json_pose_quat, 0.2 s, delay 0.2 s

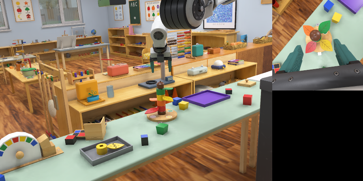R 778 -199 1081, 39 -26 -88, -55 -84 0, 75. Base. Camera -352 521 1368, 86 -43 -28, -47 -88 -7
{"arm": {"position": [0.778, -0.199, 1.081], "rotation": [0.070, 0.930, -0.277, 0.233], "gripper": 0.075}, "base": [0.000, 0.000, 0.000]}

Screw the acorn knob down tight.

{"arm": {"position": [0.756, -0.188, 1.094], "rotation": [0.082, 0.911, -0.204, 0.350]}}
